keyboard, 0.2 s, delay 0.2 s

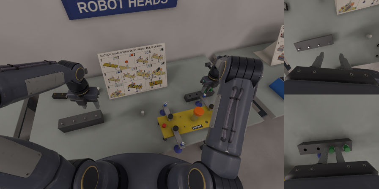R 411 669 524, 0 100 0, 96 0 27, 24. L -241 529 318, 0 100 0, 100 0 -3, 51. Base. Head 1 54. Camera 1596, 0 81 59, 100 0 0

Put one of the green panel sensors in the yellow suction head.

R> r6 x23
